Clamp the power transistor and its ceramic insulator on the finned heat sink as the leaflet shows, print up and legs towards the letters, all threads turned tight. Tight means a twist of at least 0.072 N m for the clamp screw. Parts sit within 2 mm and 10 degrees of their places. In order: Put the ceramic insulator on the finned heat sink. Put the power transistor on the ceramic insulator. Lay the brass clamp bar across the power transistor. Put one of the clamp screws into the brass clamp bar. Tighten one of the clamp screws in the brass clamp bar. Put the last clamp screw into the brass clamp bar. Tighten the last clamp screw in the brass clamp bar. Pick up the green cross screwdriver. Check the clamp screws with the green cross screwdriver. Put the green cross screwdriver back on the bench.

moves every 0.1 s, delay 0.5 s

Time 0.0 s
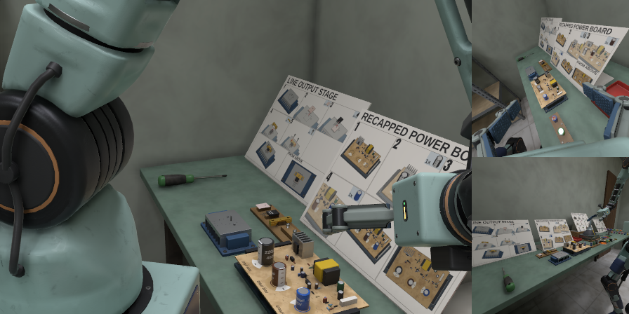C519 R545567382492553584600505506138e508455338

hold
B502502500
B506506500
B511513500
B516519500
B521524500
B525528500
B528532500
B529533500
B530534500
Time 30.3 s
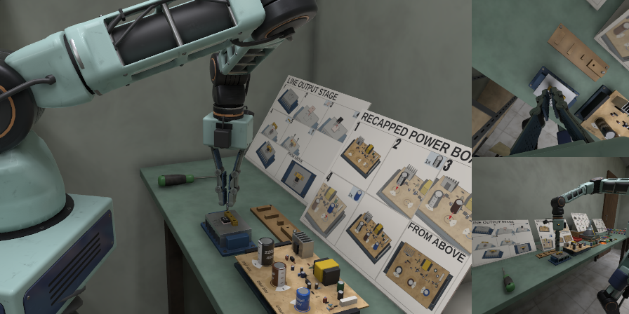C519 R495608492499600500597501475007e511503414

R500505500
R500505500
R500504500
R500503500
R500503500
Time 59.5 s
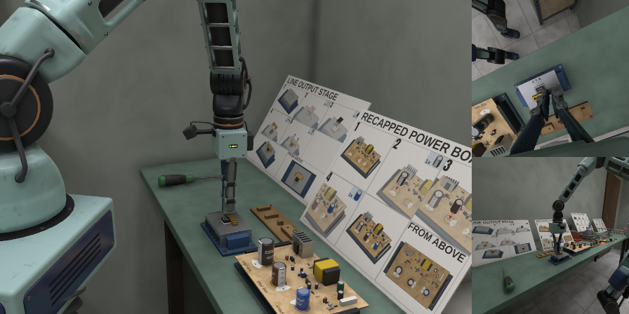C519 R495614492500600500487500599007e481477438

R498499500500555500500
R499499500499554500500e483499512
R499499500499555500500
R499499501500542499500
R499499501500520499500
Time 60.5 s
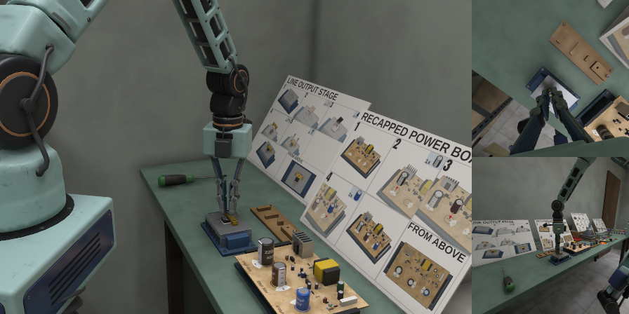C519 R494614492500600500597500475007e463474450

R500498500
R501494500500498500500
R501490500500492500500
R504490499500475500500
R508491498500459500500
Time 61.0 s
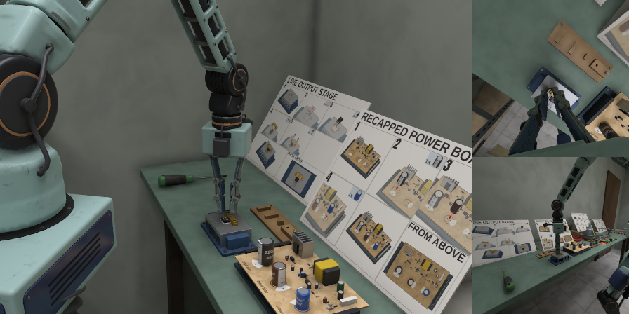C519 R494613492500600499597500474019e462474450

R511492498500451500500
R512495497499449501500
R513498496499449501500
R514500496500450500500e524504484
R514500497500449500500
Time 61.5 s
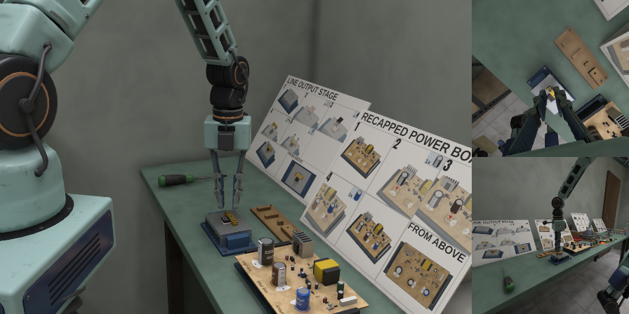C519 R495609492500600500600500500020e463472448

R514500497500450501500
R513501497500450501500
R513501496500450500500
R514500497500449500500e522508484
R513501497500450500500e523510483
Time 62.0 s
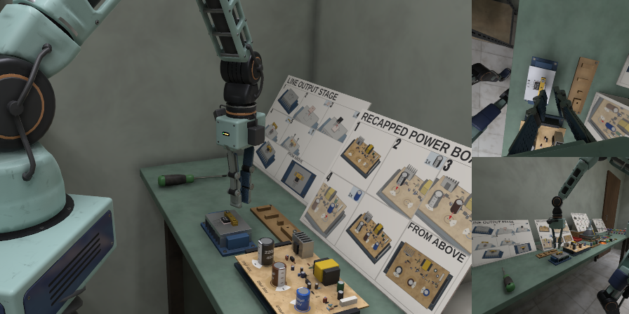C519 R502607490500600499557500582020e473472440

R514501496500449501500
R514501496500449501500
R514501497500450500500
R513501497500450500500
R513500497500450500500e518513483
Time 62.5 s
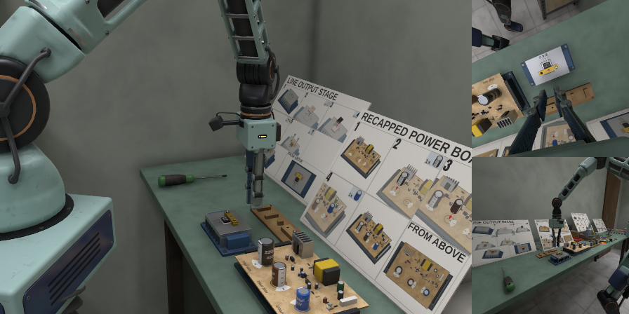C519 R510607489500600499465501594020e485475432

R514501496500450500500e518515483
R515501496500449500500e516515484
R514501497500449500500e515515485
R514501497500449500500
R513503496500449500500
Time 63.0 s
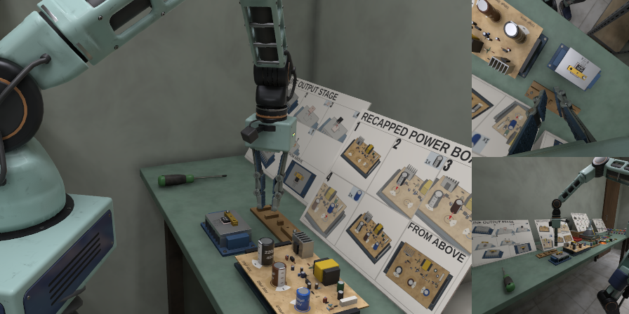C519 R517608487500600499403500524020e495482424

R512505497500449500500
R512506497500448500500e513520488
R510509497500450500500
R509511498500450500500
R505512499500449500500
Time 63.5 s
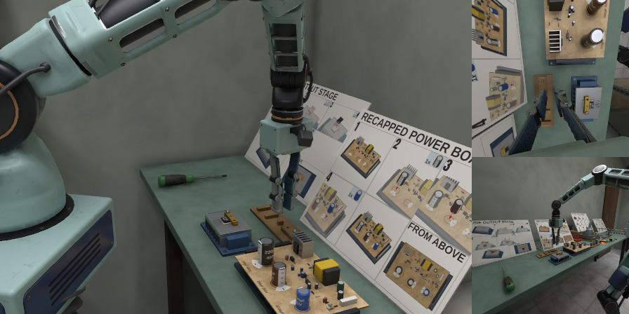C519 R525608485500600499424499435020e504490415

R502512500500453500500e508518493
R501508499500470500500e505512495
hold
hold
hold
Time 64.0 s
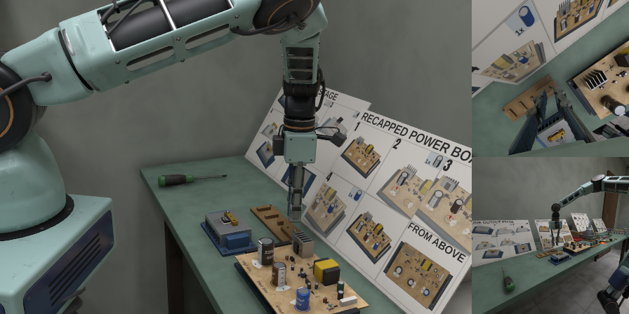C519 R531613484500600499511499401020e510500410

R500504499
R500509499
R500511499
R500509500
R500506500
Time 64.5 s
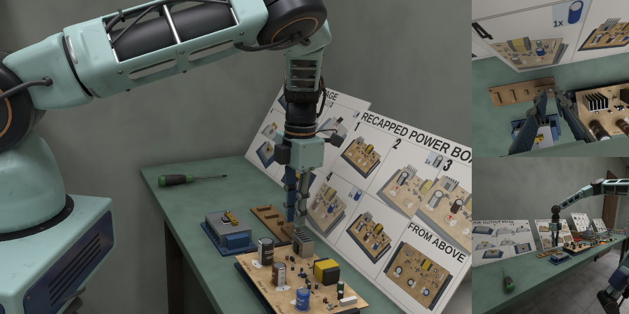C519 R531615483500600499545499411020e512505408

R499504500
hold
hold
hold
R500500500501500500480
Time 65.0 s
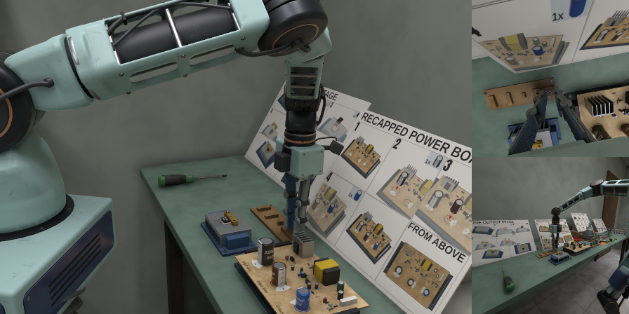C519 R531620483500600499545499411020e513507409

hold
R501500500500500500500
hold
hold
hold
hold
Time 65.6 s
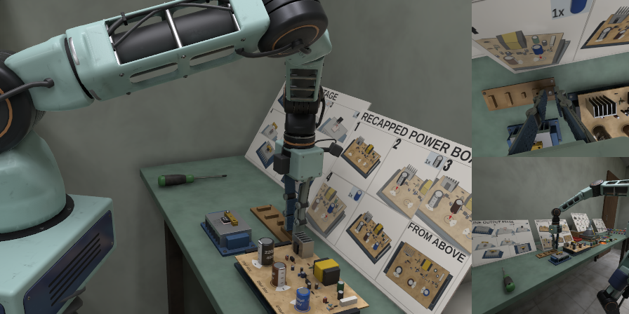C519 R531620483500600500545500411017e513507409

hold
R500489500
R498478500500498500500
R492469500500489500500e497484492
R484468500500479500500e496483490
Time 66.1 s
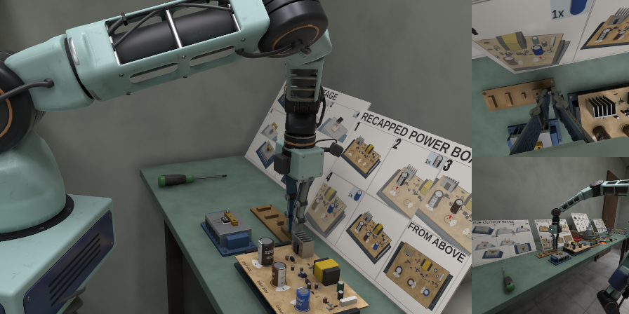C519 R531620483500600500545500411008e513507409

R472476500500473500500e496485493
R461490500499471501500e496489497
R456498501499470501500e497493500
R456500501499471500500e498496502
R461501500500474500500
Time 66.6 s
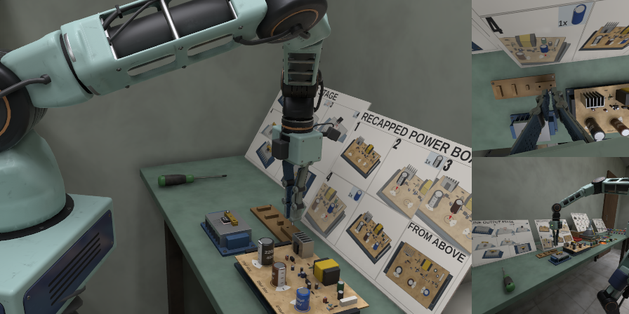C519 R529610483500600500555500417008e512502407

R468503500500478501500
R477506500500486501500
R486507500500494501500
R494505500
hold
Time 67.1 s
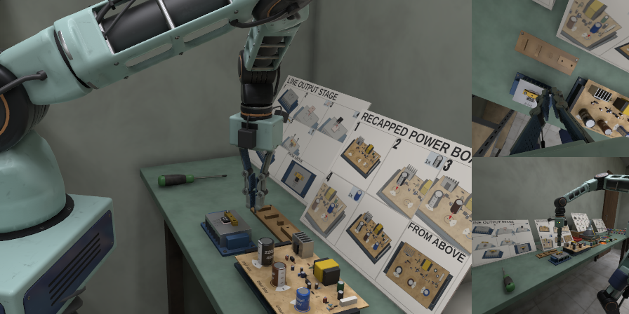C519 R507606483501600499590499457008e510496405

R500500500
hold
hold
R500502500
R500504499
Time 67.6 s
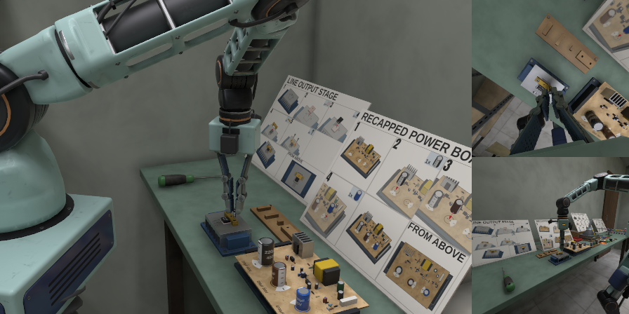C519 R498608483500600500597500475008e510496407

R500505499
R500504500
R500504501
R500505500
R500505500
R500505500
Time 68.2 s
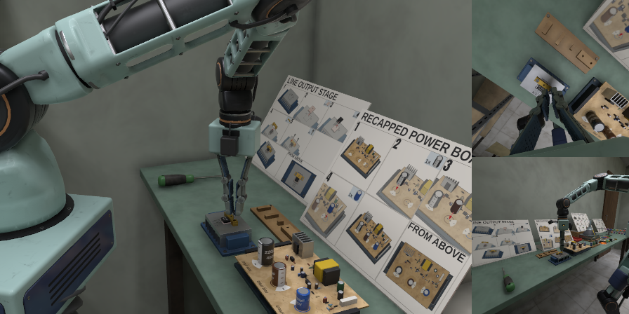C519 R498609483500600500597500474008e510497407

R500504500
hold
R500502500
R500502500
hold
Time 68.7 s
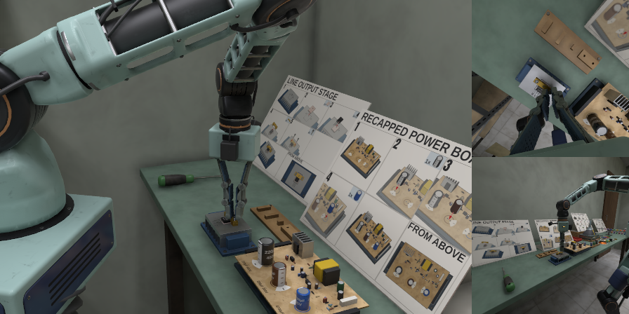C519 R498612483500600500597500474008e510498408

hold
R500502500500523500500e499499502
R500502500500546500500
R500502500500554500500
R500502500500556500500e492488508
R501502500500556500500
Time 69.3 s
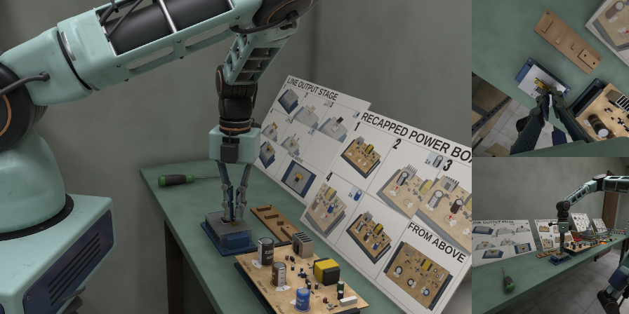C519 R498613483500600500597500474008e510498408

R501502500500556500500e492489509
R501502499499556500500
R501502499499556500500
R501502499499556500500e489487510
R501502498500557500500
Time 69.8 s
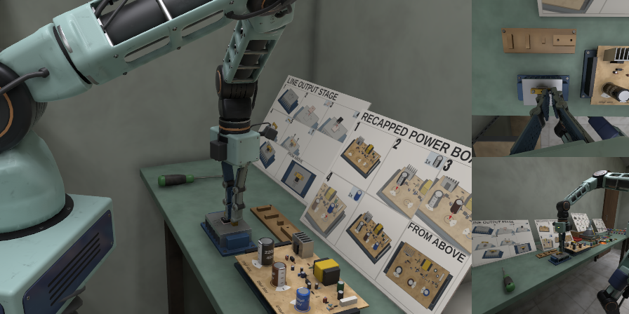C519 R498613483500600500553500415007e508494411

R501502498499556500500e488488511
R501502498499556500500
R500502497499555500500
R500502497499556500500e486489513
R500502497499557500500
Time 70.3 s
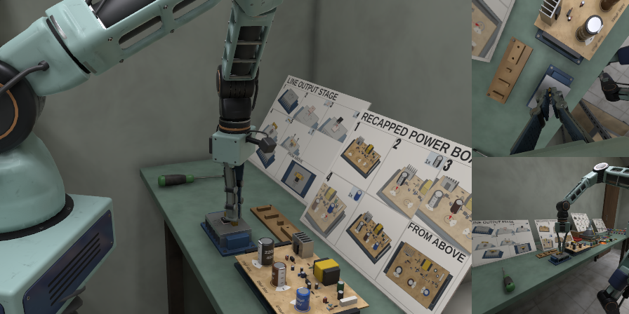C519 R498613483500600500453500411007e502487416

R499502497499556500500
R499502497499556500500e485491514
R499502497499555500500
R499502497499556501500
R498502497499556501500
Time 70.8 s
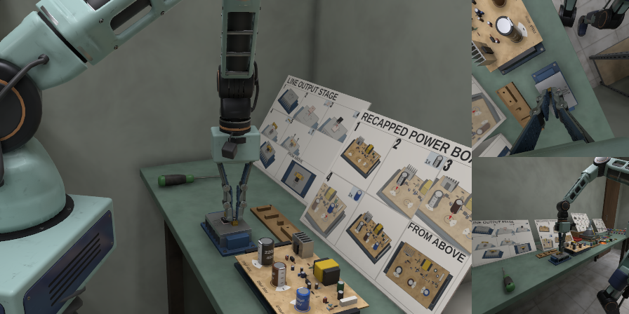C519 R498613484500600501400500496008e495480422

R498502498499555500500e484495513
R498502498500556500500
R498502498500556500500
R498502499499555500500
R498502499500556500500
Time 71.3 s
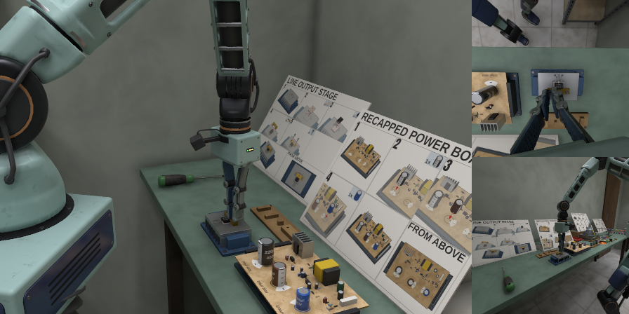C519 R499613483500600500448500585008e486475429

R498502499500556500500e485498513
R498502499500556500500
R499502500500556500500
R499502500500556500500
R499502500500552500500
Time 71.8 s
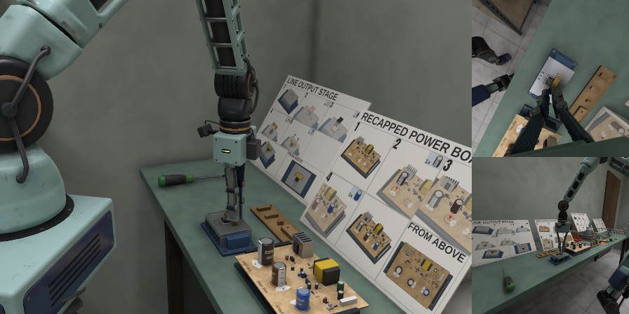C519 R499613483500600500547500588008e477472437

R500502500500533500500e492501507
R500502500
hold
hold
R500500500
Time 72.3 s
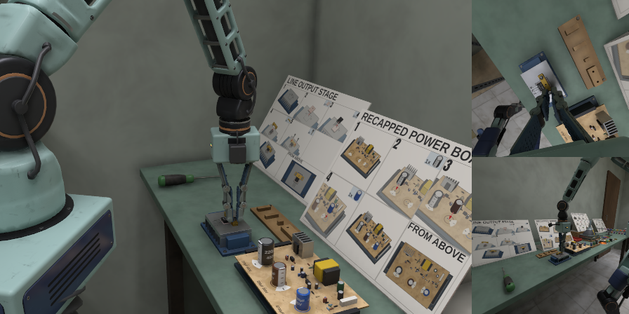C519 R498613483500600500600500503008e468471443

hold
hold
hold
R500500500500500500510
R500500500500500500506
hold
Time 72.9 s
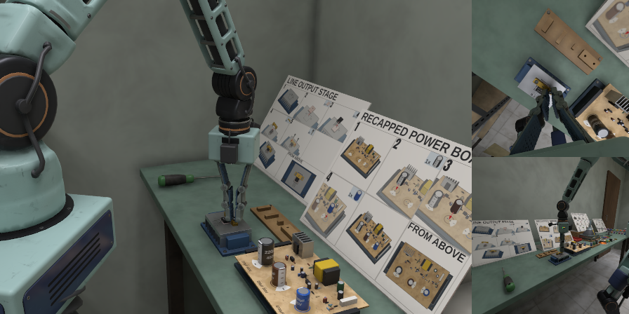C519 R498613483500600500597500475008e466471445

hold
R500501500500491500500
R500501500500469500500
R501501499499451500500
R500500500499444500500
R500500500500442501500e520501485
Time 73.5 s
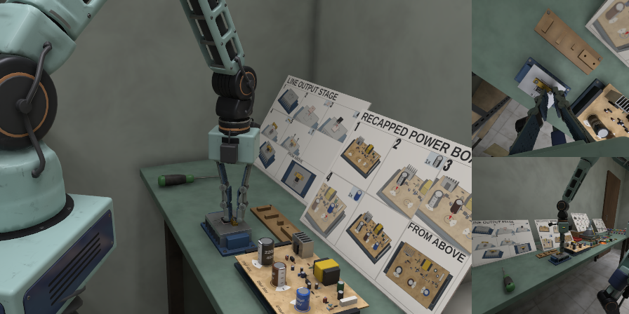C519 R498613483500600500597500475014e466471445

R500500500500442501500
R501500500500443500500e519503485
R500500501500443500500
R500500500500443501500
R500500500500443501500
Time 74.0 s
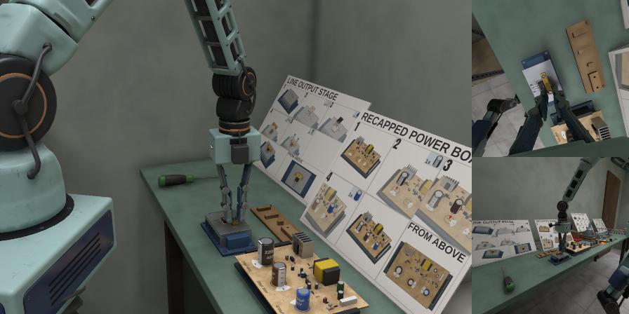C519 R498613483500600499593500537014e470471442

R500500500500443500500e518506486
R499500500500443500500
R500500500500442500500
R500500500500443500500e518510485
R500500500500443500500
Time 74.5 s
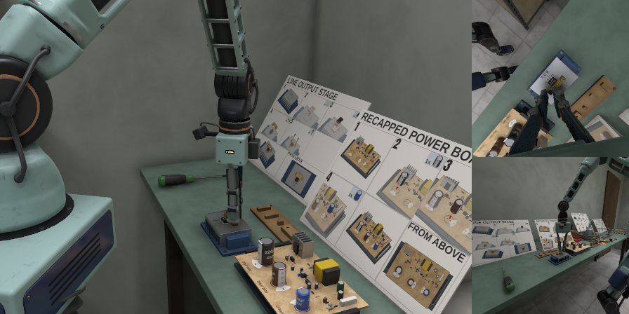C519 R498613483500600499509500600014e481473434

R500500499499442500500
R500500500499443500500
R500500501500444501500e517514486
R500500500500443501500
R500500500500442500500e516515486
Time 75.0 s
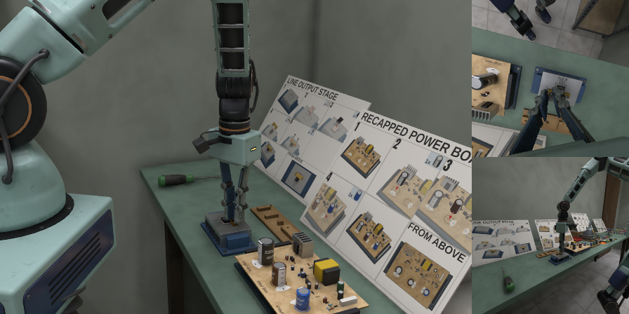C519 R498613483500600500416500554014e490477426

R500500500500443500500
R500501500500443500500
R500501500500442500500e512514490
R500500500500442500500
R500500500500443500500e510514490
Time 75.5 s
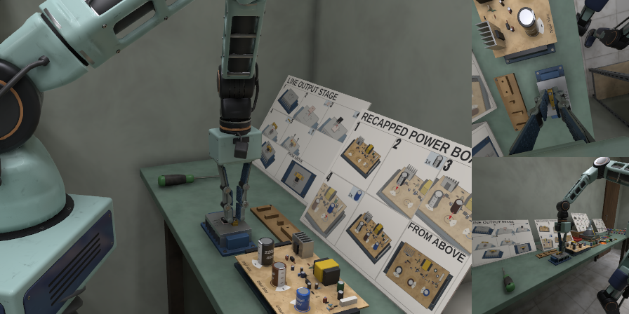C519 R498613483500600499414500450014e499483419

R500500500500442500500
R500500500500442500500e509515491
R500500500500442500500
R500501500500448500500
R499501500500462500500e505509496
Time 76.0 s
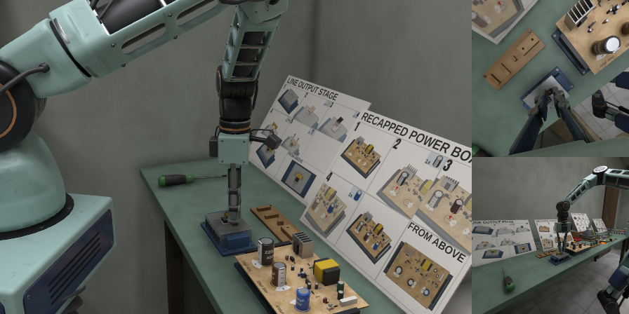C519 R499613483500600499504499400014e505491413

R500500500500478500500
R500500500500490500500
hold
hold
hold
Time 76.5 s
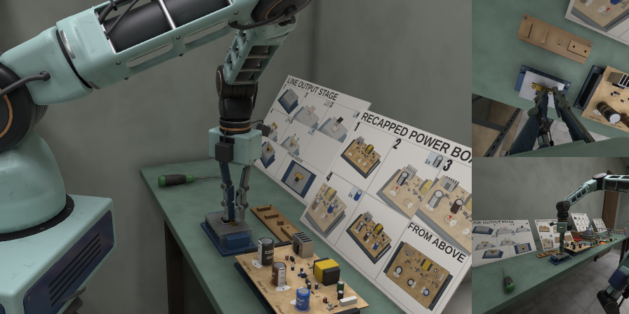C519 R498613483500600500589500455014e510498409

R500500500500500500486
hold
hold
hold
hold
hold
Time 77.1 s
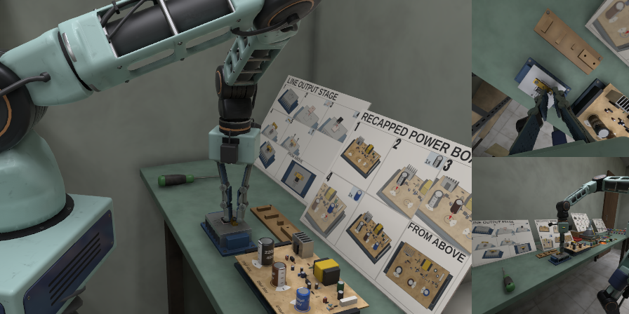C519 R498613483500600500597500474014e511499408

R500500500500509500500
R500500500500530500500e497495503
R500500500500548500500
R500500500500554500500
R500500500500555500500e493488507
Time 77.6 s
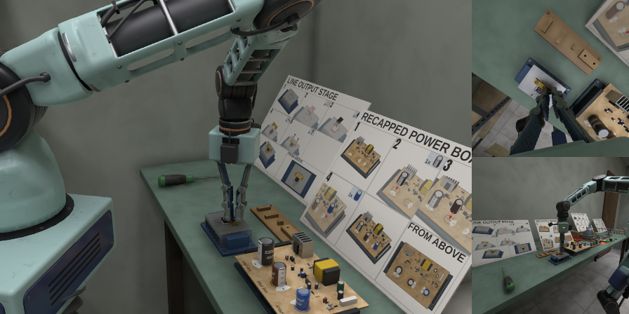C519 R498613483500600500597500474008e511499408

R500500500500555500500
R501500500500556500500e492488508
R501500500500555500500
R501500500500556499500
R501500500500555499500e489487510
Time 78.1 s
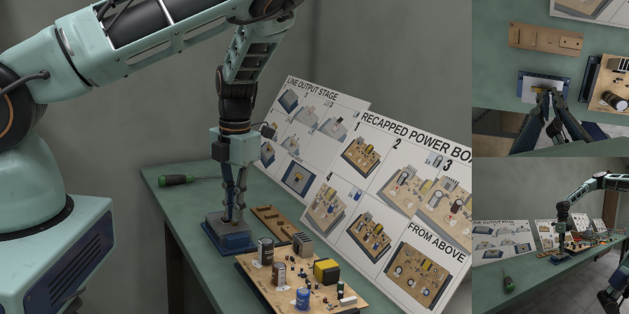C519 R498613483500600500564500423008e508495410

R501500499500554500500
R501500499500555500500
R501500499499555500500
R500500499499556500500e486488513
R500500499499555500500
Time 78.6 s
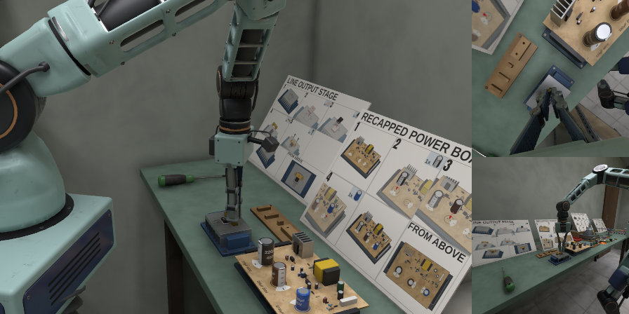C519 R498613483500600500465500406008e503488415

R500500499499555500500
R500500499499555500500e485490513
R500500499500555499500
R500500499500555499500
R500500499499555500500e485493512
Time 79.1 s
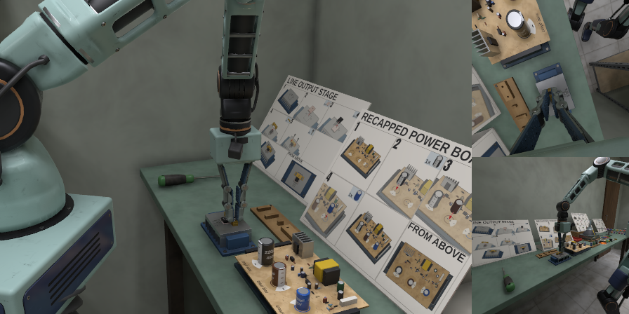C519 R498613483500600500402500483008e497481421

R500500499500555500500
R499500499500554500500
R499500499500554500500
R499500499500556500500e484495513
R499500500500555500500
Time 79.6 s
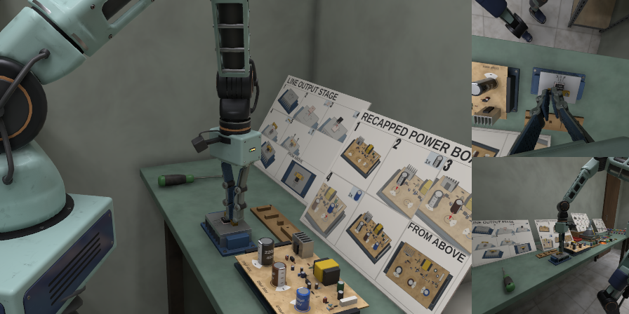C519 R499613483500600500436500577008e488476429

R499500500500554500500
R499500500499555499500e483497513
R499500500499555499500
R500500500500554500500
R500500500501554500500
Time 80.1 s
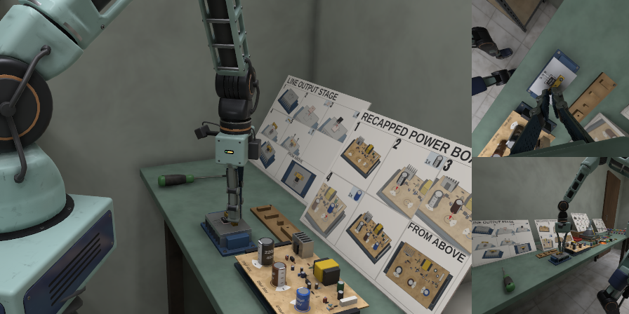C519 R499613483500600500536500593008e479472435

R500500500500545499500
R500500500500525499500
hold
hold
R500500500500499500510
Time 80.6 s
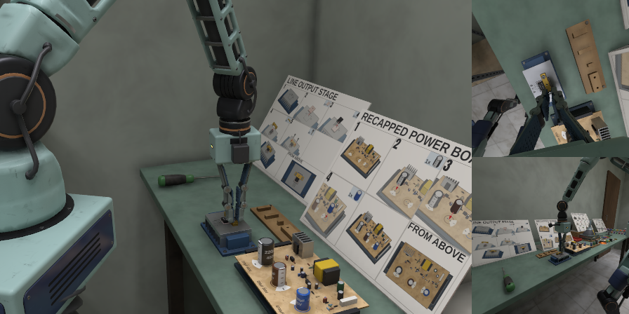C519 R498613483500600499599500516008e470471442

R500500500500500500506
R500500500
hold
R500500500500498500500
R500499500500480500500
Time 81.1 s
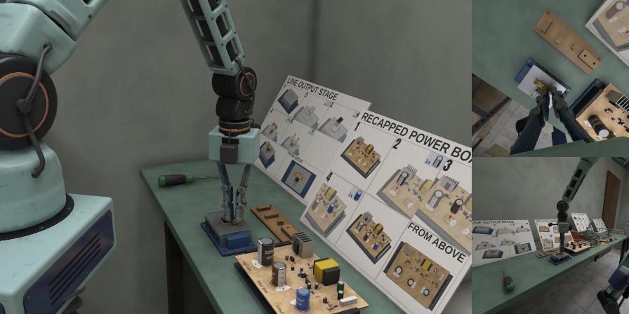C519 R498613483500600500597500474008e466471445

R500499500499457500500e514499489
R500499500499446500500
R501500500500443501500
R500500500500442501500
R500500500500442500500
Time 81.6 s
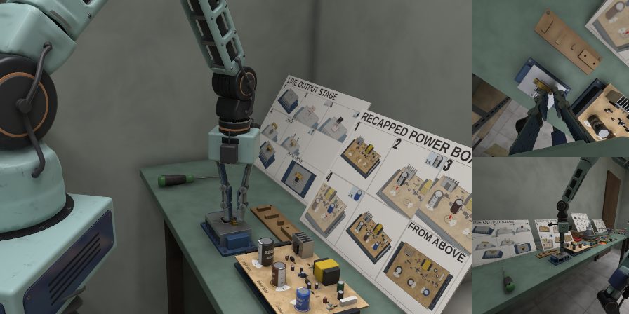C519 R498613483500600500597500475014e466471445

R499500500500442500500e518504485
R500500500500442501500
R501500500500444501500
R500500501500444500500
R499500500499444500500e518507487
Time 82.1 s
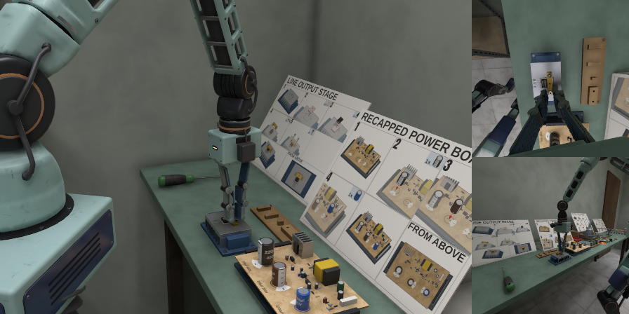C519 R498613483500600499576500565014e474471439

R500500500499443500500
R501501500500442501500
R500500500500443501500
R500500500500442500500e518511485
R500500500500444500500
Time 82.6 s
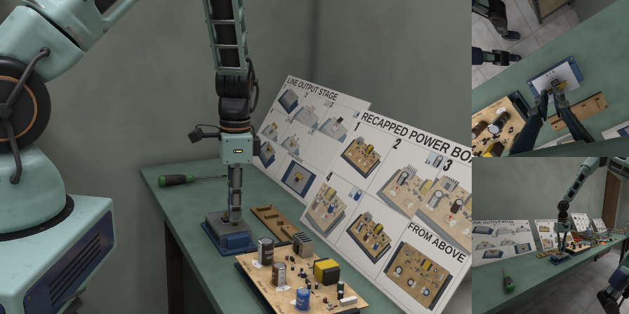C519 R498613483500600500476500597014e483474431

R500501499500443501500
R500500500500443500500e515513487
R500500500500443500500
R499501500500443500500
R500501500500442500500e513515489
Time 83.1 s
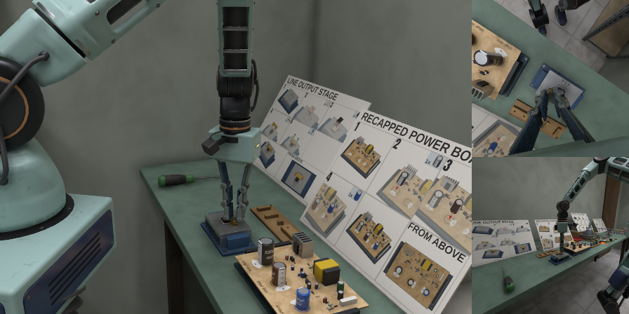C519 R498613483500600499403501523014e493479424

R500500500499442500500
R500500500500443500500e512516490
R499500500500443500500
R500500499500442500500
R500500500500443500500e509515491
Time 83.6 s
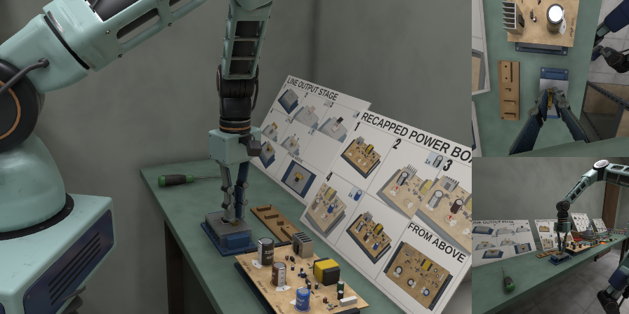C519 R498613483500600500434500425014e501486417

R500501500500443501500
R501501500500444501500
R500501500500455500500e505509496
R500501500500471499500
R500501500500485500500
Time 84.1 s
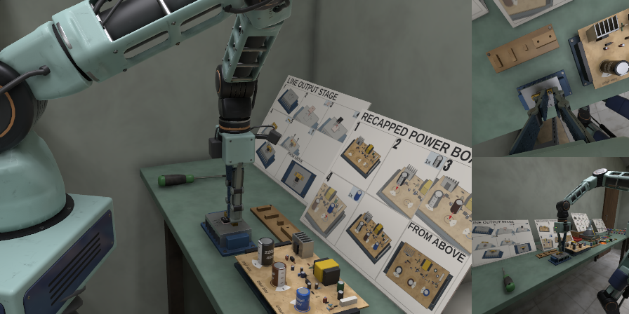C519 R498613483501600499537499407014e507493411

hold
R500500500
R500500500500500500500
hold
R500500500500500500486
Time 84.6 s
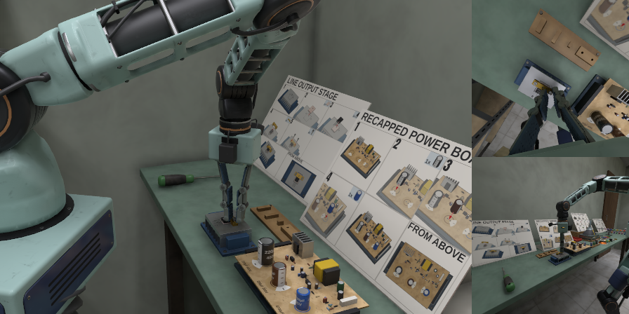C519 R499613483500600499595499470014e511499408

hold
hold
hold
hold
hold
R500500500500502500500
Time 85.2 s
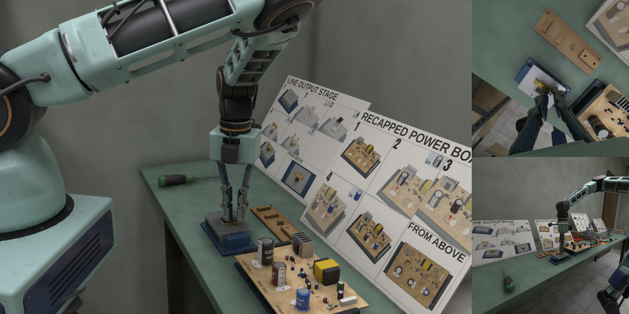C519 R499613483500600499597500475012e511500408

R500500500500519500500e499498501
R500500500500541500500
R500500500500552500500e494489506
R500500500500554499500
R500500500500554499500e492487508
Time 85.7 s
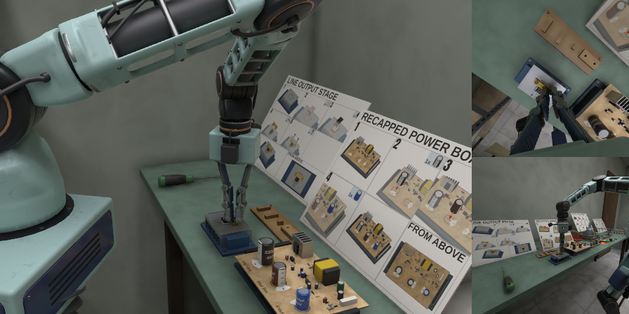C519 R498613483500600499597500475008e511500408

R500500500500556500500
R500500500500556500500e492489508
R500500500499556500500
R500500500499555500500
R500500500499555499500e488486511
